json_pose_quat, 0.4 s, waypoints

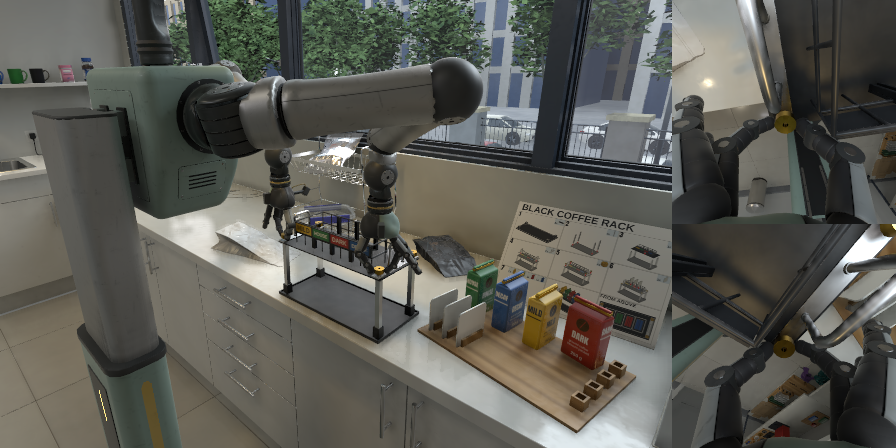R 404 -283 206, 1 0 -100, 69 -73 0, 23, tips 0 -21 145, 23 89 139, 0 20 146, -23 92 138. L 394 74 206, 0 -2 -100, -23 -97 2, 22, tips 0 22 144, 23 -91 138, 0 -18 146, -23 -91 138. Base. Camera -325 -874 661, 66 67 -34, 71 -71 -2
{"right": {"position": [0.404, -0.283, 0.206], "rotation": [0.001, 0.929, 0.370, 0.003], "gripper": 0.023, "thumb": [0.000, -0.021, 0.145], "index": [0.023, 0.089, 0.139], "middle": [0.000, 0.020, 0.146], "ring": [-0.023, 0.092, 0.138]}, "left": {"position": [0.394, 0.074, 0.206], "rotation": [0.008, 0.994, -0.113, 0.001], "gripper": 0.022, "thumb": [0.000, 0.022, 0.144], "index": [0.023, -0.091, 0.138], "middle": [0.000, -0.018, 0.146], "ring": [-0.023, -0.091, 0.138]}, "base": [0.000, 0.000, 0.000]}

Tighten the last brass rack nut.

{"right": {"position": [0.404, -0.282, 0.206], "rotation": [0.000, 0.892, 0.451, 0.002], "gripper": 0.026, "thumb": [0.000, -0.023, 0.144], "index": [0.023, 0.093, 0.136], "middle": [0.000, 0.021, 0.146], "ring": [-0.023, 0.094, 0.136]}, "left": {"position": [0.393, 0.074, 0.206], "rotation": [0.007, 1.000, -0.018, 0.002], "gripper": 0.024, "thumb": [0.000, 0.024, 0.144], "middle": [0.000, -0.018, 0.145], "ring": [-0.023, -0.091, 0.139]}}
